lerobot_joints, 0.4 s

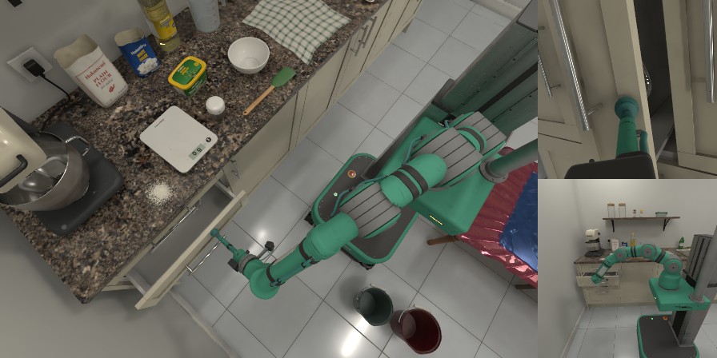R joints 17 62 27 51 -100 67 25, 681 -450 85, 0 -87 -50, 0 -50 87, 40. Torso joints 527. Camera 668 -186 1074, -27 -23 -94, -65 76 0
{"j1.pos": 16.7, "j2.pos": 62.2, "j3.pos": 27.3, "j4.pos": 51.1, "j5.pos": -99.6, "j6.pos": 66.8, "j7.pos": 25.4, "grip.pos": 100, "t1.pos": 526.9}

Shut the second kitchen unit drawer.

{"j1.pos": 23.2, "j2.pos": 67.5, "j3.pos": 23.5, "j4.pos": 45.3, "j5.pos": -99.7, "j6.pos": 62.2, "j7.pos": 20.9, "grip.pos": 100, "t1.pos": 527.0}
